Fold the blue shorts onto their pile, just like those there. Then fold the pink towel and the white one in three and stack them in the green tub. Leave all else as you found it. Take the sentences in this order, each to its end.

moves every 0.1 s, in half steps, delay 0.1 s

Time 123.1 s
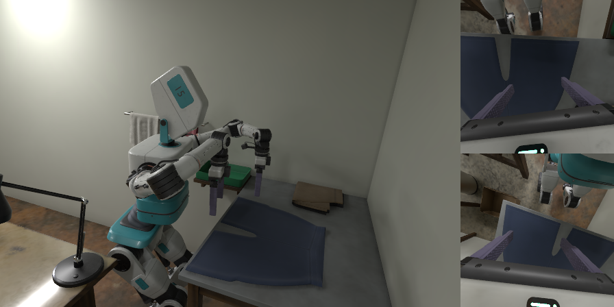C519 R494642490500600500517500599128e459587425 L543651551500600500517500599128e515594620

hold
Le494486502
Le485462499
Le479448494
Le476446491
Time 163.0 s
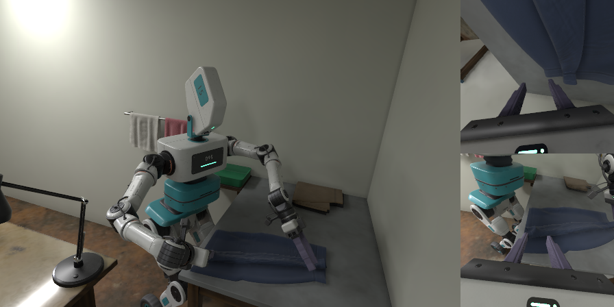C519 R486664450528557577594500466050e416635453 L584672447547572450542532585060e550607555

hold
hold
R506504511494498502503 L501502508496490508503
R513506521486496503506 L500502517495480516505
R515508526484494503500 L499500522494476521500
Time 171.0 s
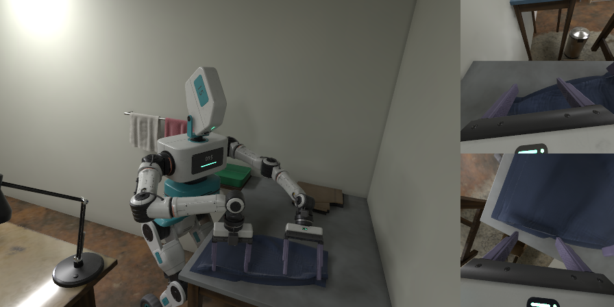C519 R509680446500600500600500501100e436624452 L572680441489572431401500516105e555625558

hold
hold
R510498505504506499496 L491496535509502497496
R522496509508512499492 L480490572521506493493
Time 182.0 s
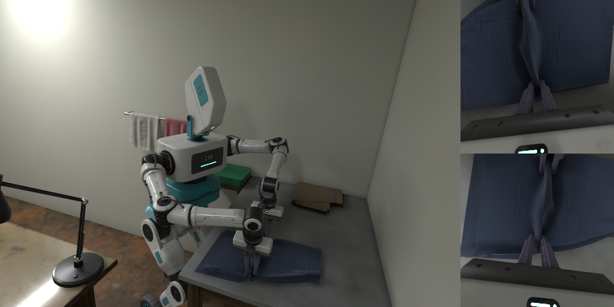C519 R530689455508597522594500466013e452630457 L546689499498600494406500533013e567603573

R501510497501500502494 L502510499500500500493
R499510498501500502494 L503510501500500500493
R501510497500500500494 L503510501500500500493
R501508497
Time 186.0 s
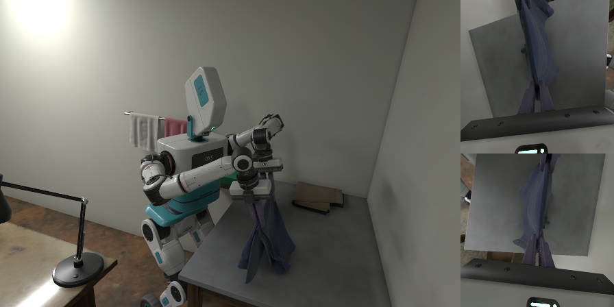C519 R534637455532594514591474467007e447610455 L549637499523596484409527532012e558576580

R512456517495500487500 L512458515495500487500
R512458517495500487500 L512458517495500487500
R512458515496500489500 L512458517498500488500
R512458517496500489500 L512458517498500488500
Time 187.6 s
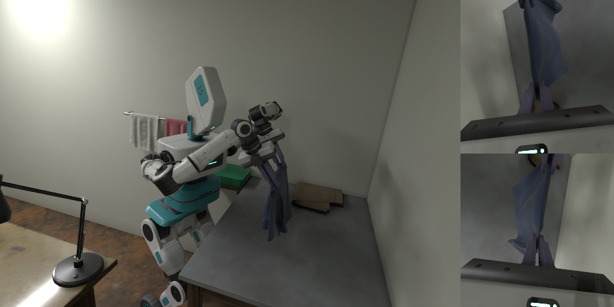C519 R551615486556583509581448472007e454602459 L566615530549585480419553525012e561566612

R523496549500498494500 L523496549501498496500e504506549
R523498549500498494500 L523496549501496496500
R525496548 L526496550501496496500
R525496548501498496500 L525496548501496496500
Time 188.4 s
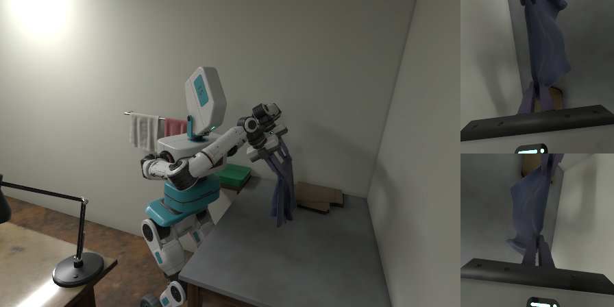C519 R561614508562578510577442475007e465600466 L576613552556581483422559522012e564571632

R526498550500498494500 L526498550501496496500e501520546
R525498548501498496500 L525498548502496495500e500520544
R525498548501498496500 L525498548501496496500e500524542
R525500548500498494500 L525500548501496496500
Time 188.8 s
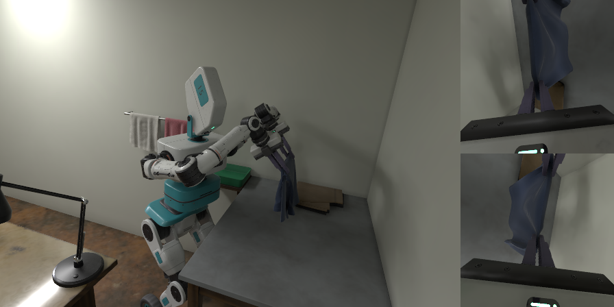C519 R567614519564576511576439476007e470598471 L582613563559579484423561520012e564576642

R525500548500498494500 L525498548500496494500
R524500547500498494500 L523500549502496493500
R517500532 L516500535
R507498514 L507498514
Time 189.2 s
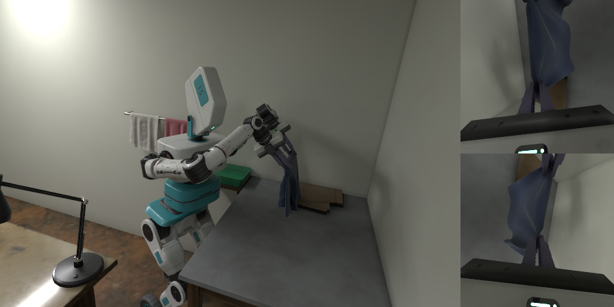C519 R572614529567574511574437477007e476597476 L587613574563577486425564518012e565583651

hold
hold
hold
hold
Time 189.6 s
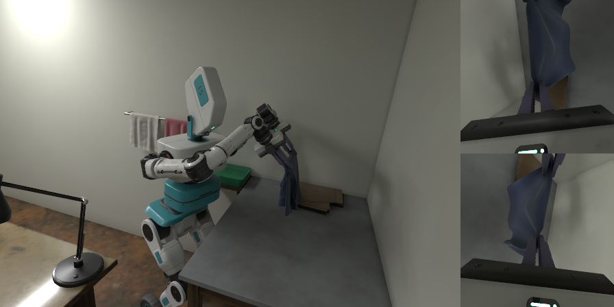C519 R572614530567573511574436477007e477597477 L587613574563577486425564518012e565585652

hold
hold
L500500500
hold
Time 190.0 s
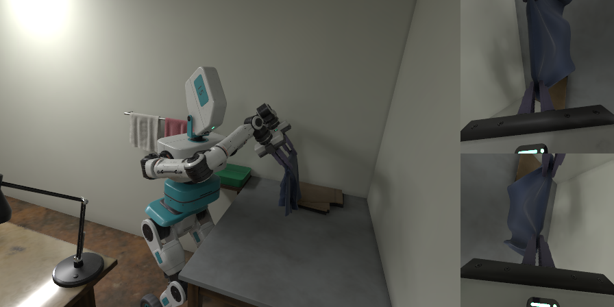C519 R572614530567573511574436477007e477597477 L587613574563577486425564518012e565585652

hold
B500500501
R499500498 L499498498 B500500503
R497500497 B500500504
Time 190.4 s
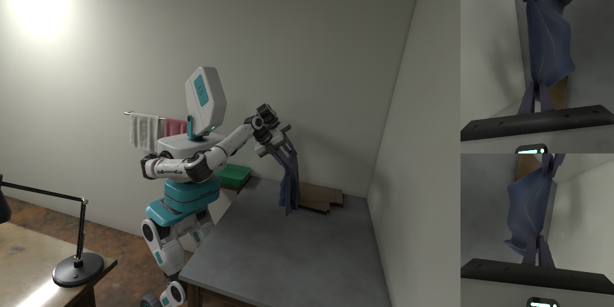C519 R572614530567573512574436477007e477597477 L587613574563577487425564518012e564585652

R497498497 L499500496500502500500 B501500505
R496498495500502500500 L498500494 B501500505
R496500493 L499500492500502500500 B501500507
R493500492500502500500 L497498491 B501500508
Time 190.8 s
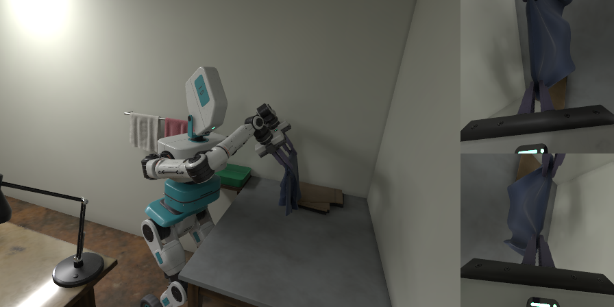C519 R573614531567573512574437478007e478597477 L588613575563577487425564518012e564584653

R492498490499502498500 L496498489499504498500 B501500509
R494498487499504498500 L497500486 B501500510
R494498487500504500500 L497500486500504500500 B501500511
R491500486500504500500 L497498484500504500500 B501500512
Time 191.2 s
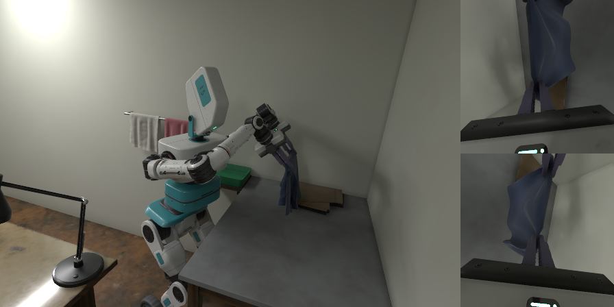C519 R573614532567573512574436478007e480597476 L588613576563576487425564517012e562583654

R490500484500504500500 L496500482500504500500 B501500513
R490500482500504500500 L495500480500504500500 B501500515
R488498483500504500500 L497498480500506500500 B501500516
R487498479500506500500 L497498478500506500500 B502500516
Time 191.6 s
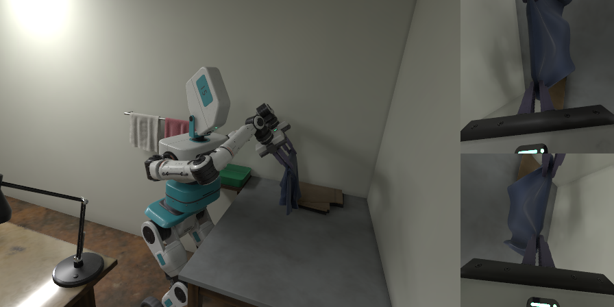C519 R574614533567573513574436479007e483597474 L587613577563577488425564516012e560582656

R486498477500508500500 L495500474500506500500 B502500516
R485500475500506500500 L497500472500506500500e497484486 B502500518
R485500475500506500500 L495498474499506498500 B501500519
R485498475500506500500 L495498472499508498500 B502500519
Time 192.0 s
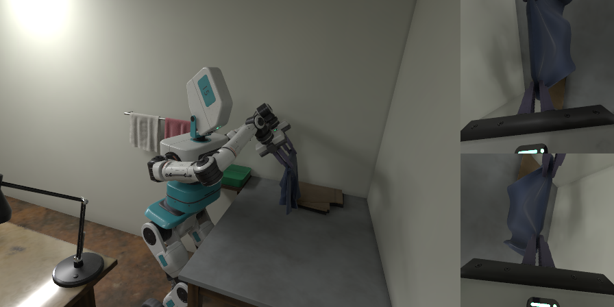C519 R574614533566573514574436479007e486597472 L588613578563577488425564516012e557579658

R485498474500508500500 L494500470500508500500 B502500520
R483500470500508500500 L495500468500508500500 B502500521
R483500470499508498500 L495500466500508500500 B502500521
R481498470499508498500 L495498466498508501500 B502500522
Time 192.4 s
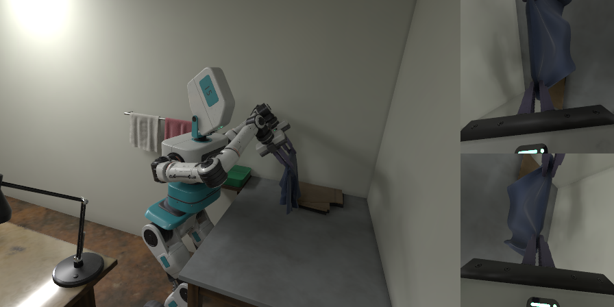C519 R574614534566573514574436480007e490598470 L587613579563577488425564516012e554577660

R483500468500508500500 L496500463500508500500 B502500523
R481500469498508501500 L494500464500508500500 B502500523
R481500469500508500500 L493498462500510500500 B502500523
R480498467500510500500 L495498461500510500500 B502500523
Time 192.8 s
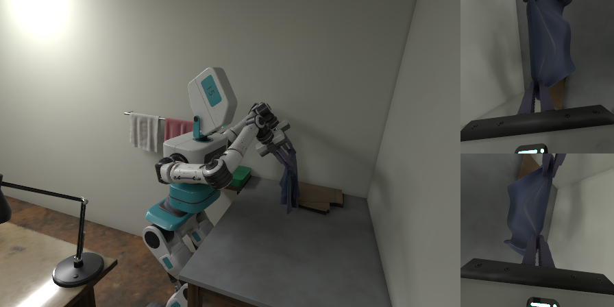C519 R574614535567573514574436481007e494598468 L587613580563577489425564515012e550575661

R481500464500510500500 L495500461499510498500 B503500524
R481498464500510500500 L495500461499508498500 B503500525
R480500467500508500500 L495500461500508500500e500486477 B502500525
R479498465500508500500 L493498460500510500500 B502500524
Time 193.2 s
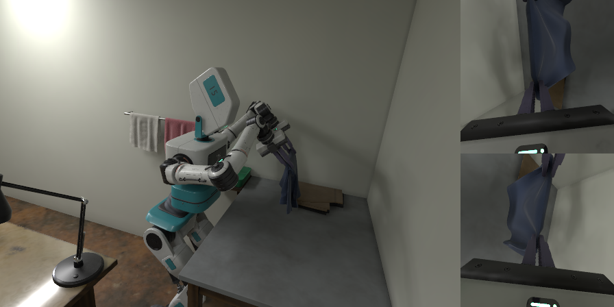C519 R575614535567573515574436480007e499598466 L588613580563577489425564515012e547573662

R479498463500510500500 L492496458500510500500 B502500524
R479498463500510500500 L496500457500510500500 B503500525
R479500465498510501500 L495500460500510500500 B503500525
R479500465498510501500 L495498460499510498500 B502500525
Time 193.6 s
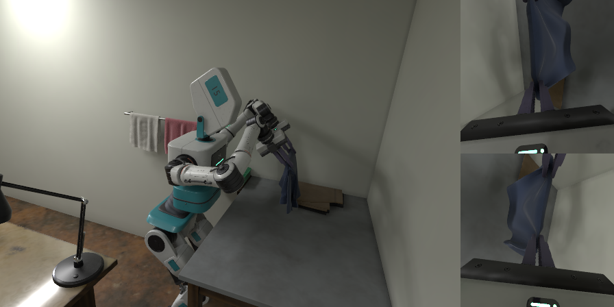C519 R574614535567573515575436481007e504599464 L588613580563577489425564515012e543571662

R479500465500510500500 L495500460499510498500 B502501525
R479498463500510500500 L494500458500510500500 B502501525
R481500462500510500500 L495498460498510501500 B503500524
R480500460500510500500 L494498458500510500500e504490475 B503499524
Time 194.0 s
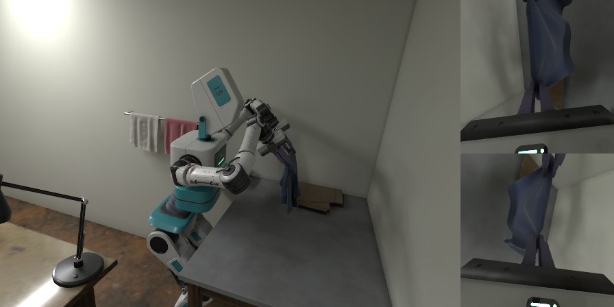C519 R575614536566573515575436481007e509599463 L588613581563577489425564514012e539569662

R480498460500510500500 L493500456500510500500e504488473 B502500524
R479498465500510500500 L494500458500510500500 B502500523
R480500467500508500500 L496500463499510498500 B502500523
R481500464500508500500 L497498461499510498500 B502500523
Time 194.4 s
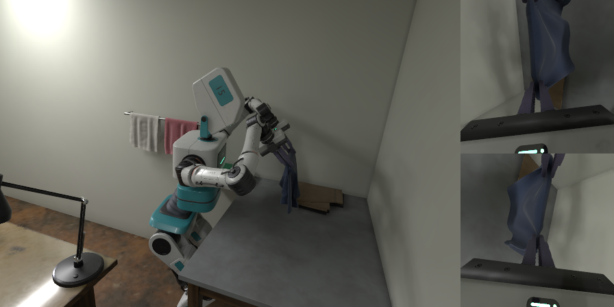C519 R574614536567573515575436481007e514599461 L587613580563577489425564515012e536568662

R481500464500510500500 L495498461500508500500 B502500522
R481498469500510500500 L494498464500508500500 B502500521
R481500469498508501500 L495500461500510500500 B502500520
R483500468498508501500 L496500463500508500500 B502500520
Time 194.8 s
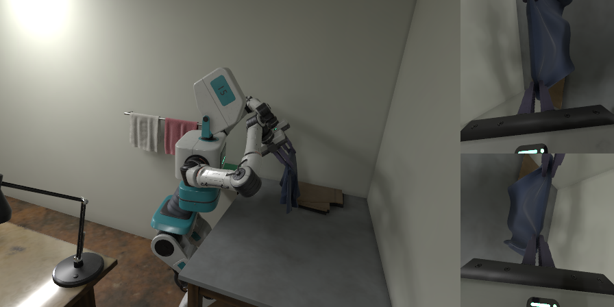C519 R574614535566573515575436481007e518600460 L587613580563577489425564515012e533567661

R483500470500508500500 L495500466500508500500 B502500520
R483498470500508500500 L495498468499508498500 B502500519
R484498472500508500500 L497498467499508498500 B502500518
R484498472500508500500 L497500467500508500500 B502500517
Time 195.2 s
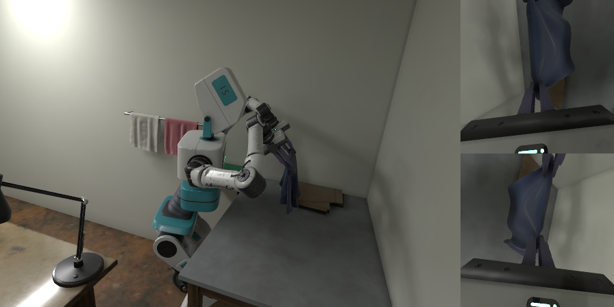C519 R574614535566574514575436481007e522600460 L587613580563576489425564515012e531567661

R486500471500508500500 L496500470500508500500 B501500516
R486500473500506500500 L497498472500506500500 B501500515
R486498477499506498500 L495498472500506500500e500494483 B501500514
R488498479499506498500 L495500474500506500500e499494485 B502500513
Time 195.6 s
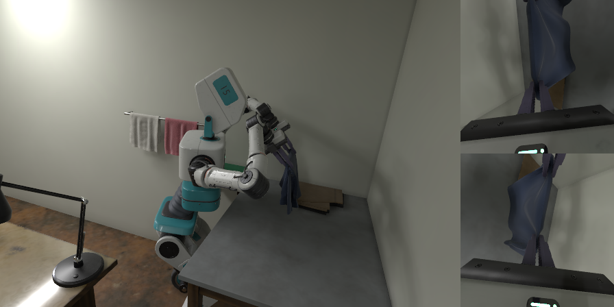C519 R574614534566573514575436480007e525601459 L587613579563577489425564515012e529566660

R488500479500506500500 L499498477499506498500 B502500512
R488500479500506500500 L499500477500506500500 B501500511
R490500482500504500500 L497500480500504500500 B501500511
R490498484500504500500 L496498482500504500500 B501500510
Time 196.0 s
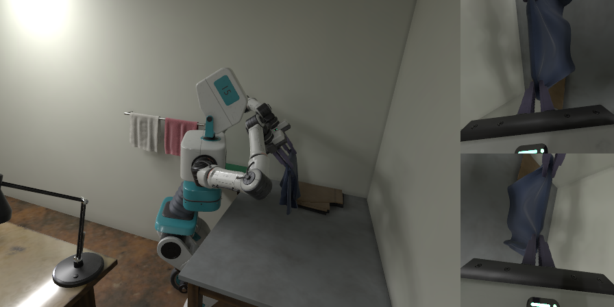C519 R574614534567573514574436480007e527601459 L588613578563577488425564516012e527566659

R493500486500504500500 L499498484500504500500 B501500508
R493500486500504500500 L499500484500504500500 B500500506
R493500486500504500500 L497500484499504498500 B500500506
R494498487 L498500488 B500500505
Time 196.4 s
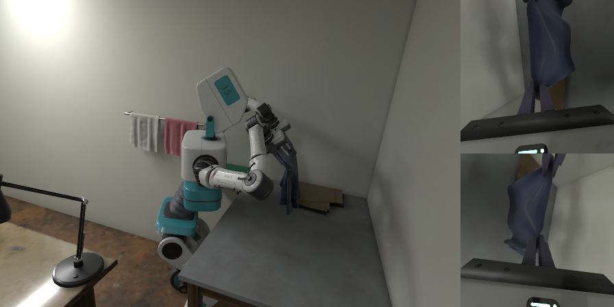C519 R574614533567573513574436479007e528602459 L588613578563577488425564516012e526566658

R496498493500502500500 L499500492500502500500 B501500504
R496498493 L499500492
R498500494500502500500 L500500494500502500500
R498500494 L500498494
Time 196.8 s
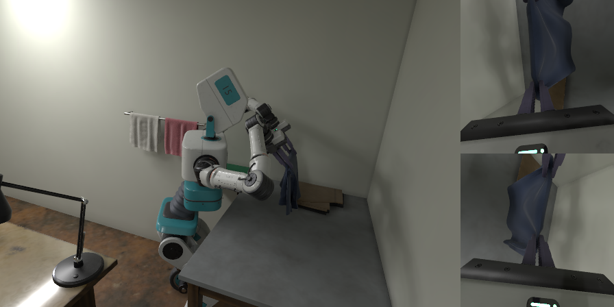C519 R573614532566574513574437479007e528602459 L588613577563577487425564516012e526566658

hold
R497498499
hold
hold
R500500500
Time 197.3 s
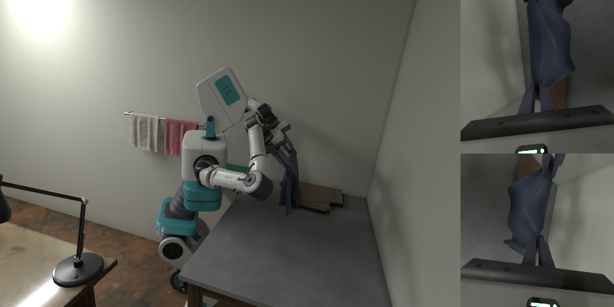C519 R573614532567574513574437478007e528602458 L588613576563577487425564517012e526566657

hold
hold
hold
hold
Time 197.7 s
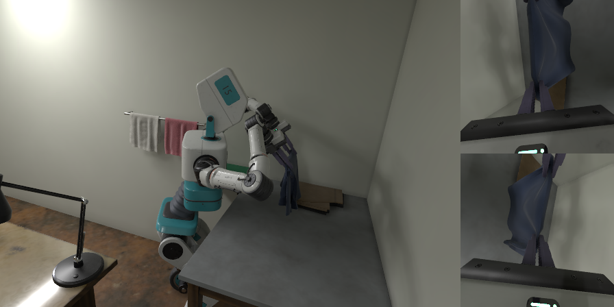C519 R573614532567574513574437478007e528602458 L588613576563577487425564517012e526566657

hold
hold
hold
hold
hold
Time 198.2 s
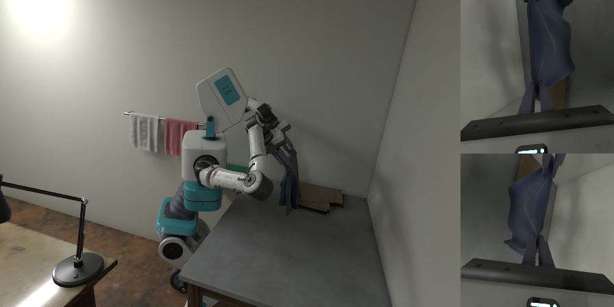C519 R573614532567574513574437478007e528602458 L588613576563577487425564517012e526566657

hold
hold
hold
hold
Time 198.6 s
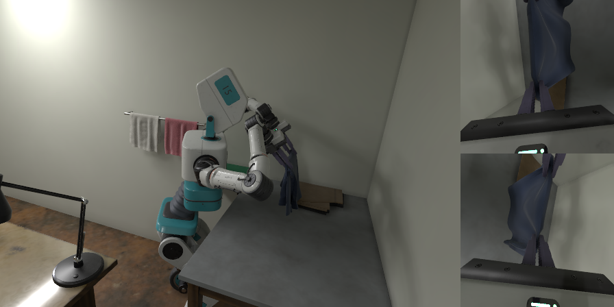C519 R573614532567574513574437478007e528602458 L588613576563577487425564517012e526566657

hold
R522496514498500494500e501486504 L524498513501498496500
R545494527499498490500e509482514 L547496526499498490500
R555494532498498488500 L558496533498498488500
R553494531498498488500 L557494529498498488500
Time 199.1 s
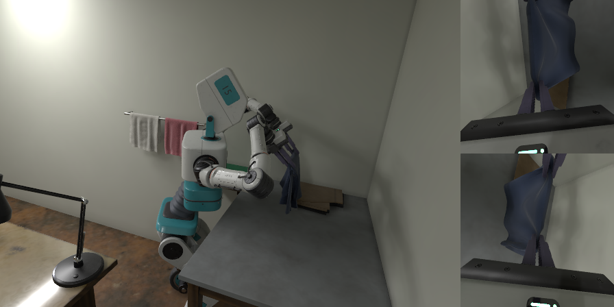C519 R578613534569571513572434479007e529600460 L593613579565575487427567516012e527567659

R552492529498500488500 L555494530498496488500
R553492531497498486500 L555496530498496488500
R553494532497498486500 L555494532500498487500
R553494531498498488500 L555494530501498489500
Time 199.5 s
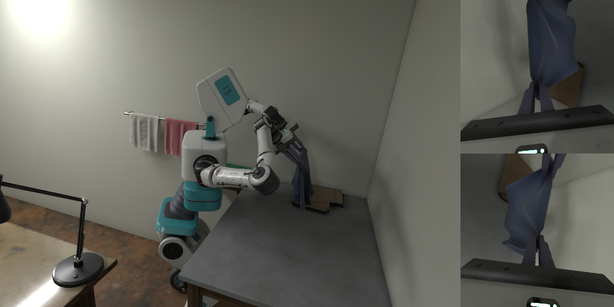C519 R590612541575565512566428481007e535600465 L605612586572569488433573513011e528570663

R553492531498498488500 L555494530498498488500
R552492529498498488500 L555496530498498488500
R552496529498498488500 L555498530499496490500
R553498526498498488500 L554498528499496490500e506510504
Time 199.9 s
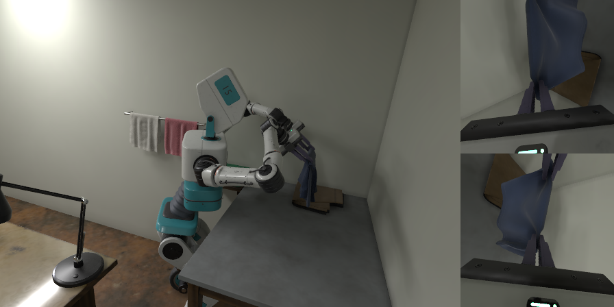C519 R601611548580559512561422483007e541600471 L617611592577562488439578512011e530574666

R553500526499498490500 L553500526501496489500e506510504
R553500526499498490500 L553500526501498489500e508514504
R553500526498498488500 L556500527499498490500e510516503
R553498526498498488500 L554498528499496490500
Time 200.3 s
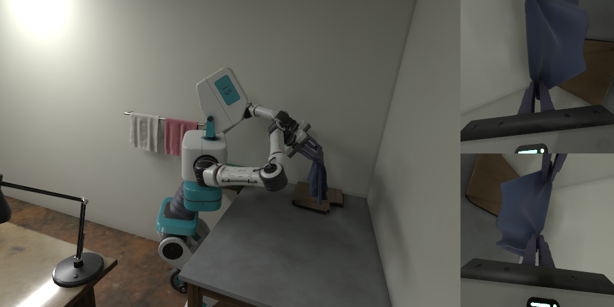C519 R613611554583554512555418485007e545602477 L629611598582557490444582511011e531577667

R553498526499498490500 L553500526499496490500
R553500526499498490500 L553500526499496490500
R553500526499498490500 L553500526499496490500
R551498527499498490500 L553498526499498490500
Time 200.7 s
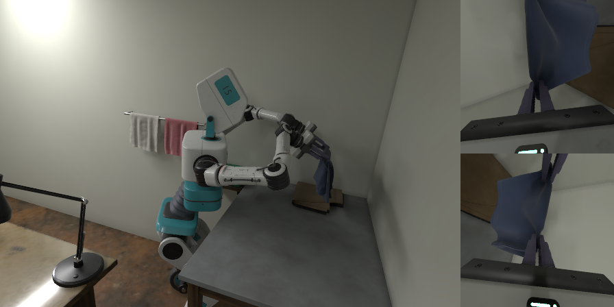C519 R625612560587548512549414487007e549603483 L641612604586551492449586508011e534580667

R551498527499498490500 L553500526501498489500
R553500526499498490500 L553500526500496487500
R555502519499498490500 L555502519498496488500
R557504512498498488500 L558504514499498490500
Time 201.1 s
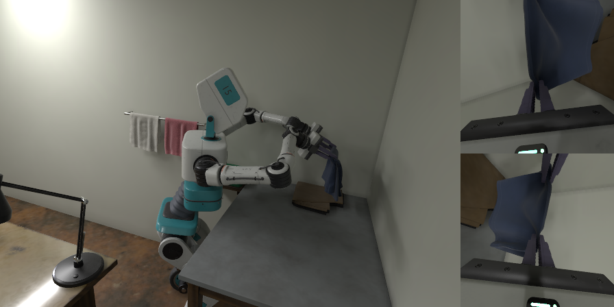C519 R637612566590542513543411489007e552605490 L652612610589544494456589507011e537585666

R558504508498498488500 L559504512499498490500
R558502510498498488500e509508520 L556504510498498488500
R556502510498498488500e507504521 L556504510500498487500
R556504510498498488500 L557504512500496487500
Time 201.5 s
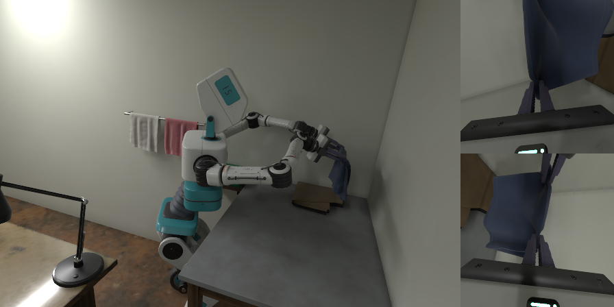C519 R650613569593535513536407491007e555607495 L665613613592538494462593505011e542590661

R558504510501498489500 L558504510498496488500
R554502509499498490500 L554502509499498490500
R532500506 L532502506
R509498501 L510498503501500496500
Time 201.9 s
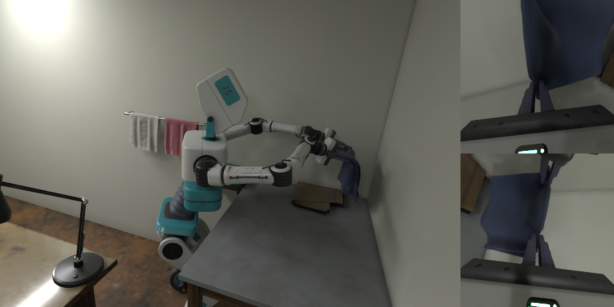C519 R662614572595528514530405493007e557609501 L678614616595531496470595504011e546597653

R499496498501500497500
hold
L501500502
hold
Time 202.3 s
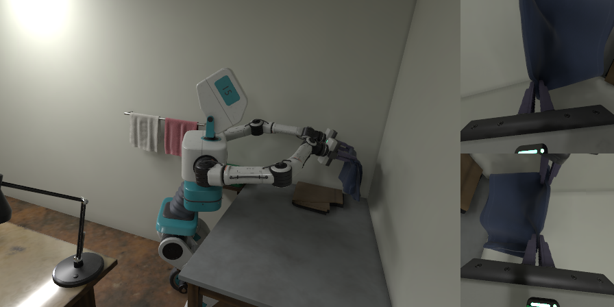C519 R663614572595527514528404493007e557610502 L679614616596529496471596504011e547598652

hold
hold
hold
hold
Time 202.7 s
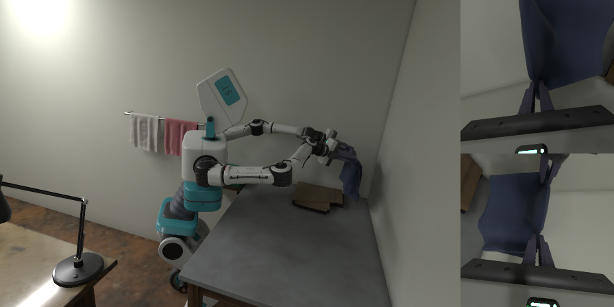C519 R663614572595527514528404493007e557610502 L679614616596529496471596504011e547598652

hold
hold
hold
hold
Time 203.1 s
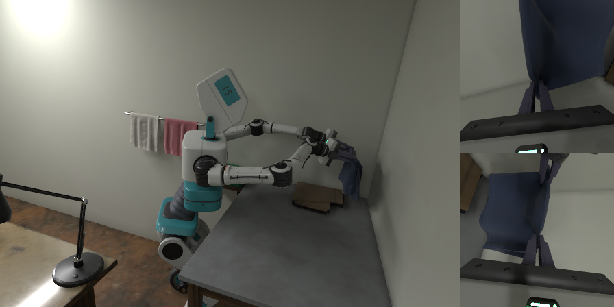C519 R663614572595527514528404493007e557610502 L679614616596529496471596504011e547598652

hold
hold
hold
hold
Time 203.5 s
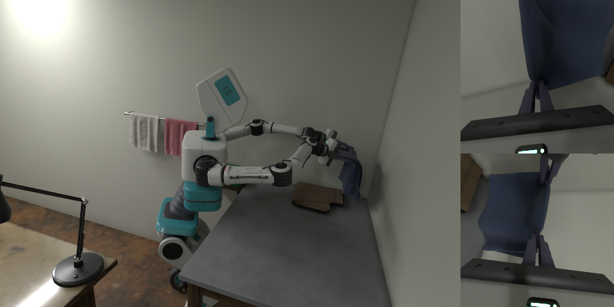C519 R663614572595527514528404493007e557610502 L679614616596529496471596504011e547598652

hold
hold
hold
hold
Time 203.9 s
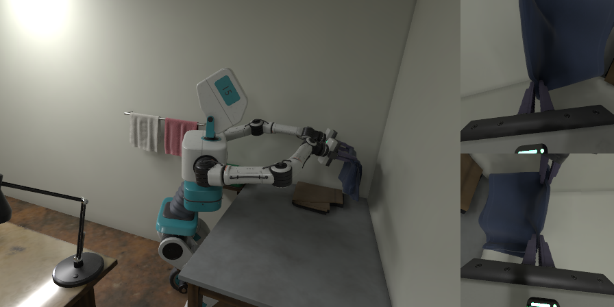C519 R663614572595527514528404493007e557610502 L679614616596529496471596504011e547598652

hold
hold
hold
hold
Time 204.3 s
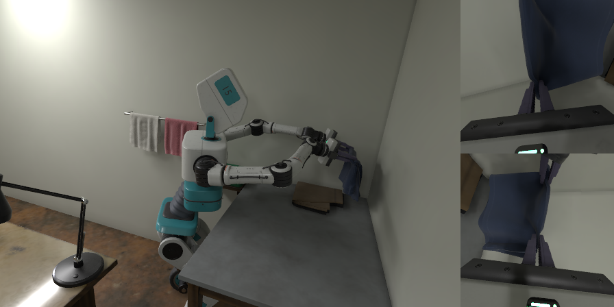C519 R663614572595527514528404493007e557610502 L679614616596529496471596504011e547598652

hold
hold
hold
hold
